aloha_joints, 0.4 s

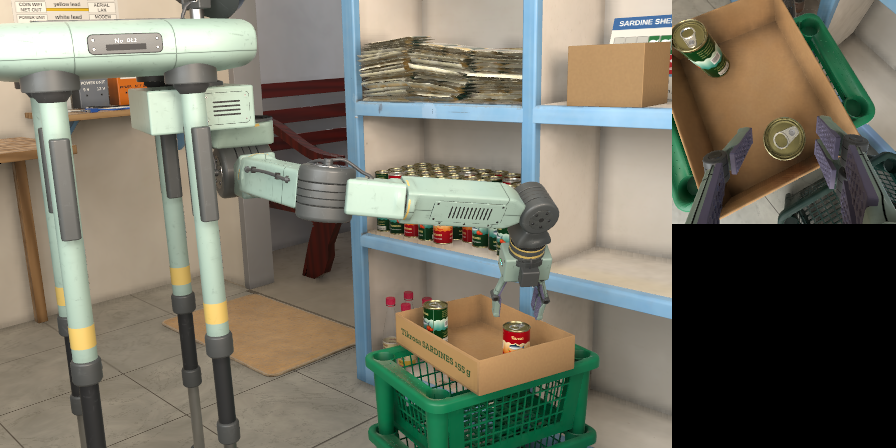R joints 92 91 -99 81 -61 76 -82, 637 -369 492, 19 40 -90, 90 -43 0, 66. Torso joints 342. Base. Camera -229 -1435 984, 41 88 -23, 90 -43 -5
[1.604, 1.596, -1.727, 1.405, -1.060, 1.331, -1.423, 0.55, 0.342, 0.000, 0.000, 0.000]

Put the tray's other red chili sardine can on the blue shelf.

[1.591, 1.533, -1.771, 1.379, -1.104, 1.284, -1.451, 0.55, 0.342, 0.000, 0.000, 0.000]
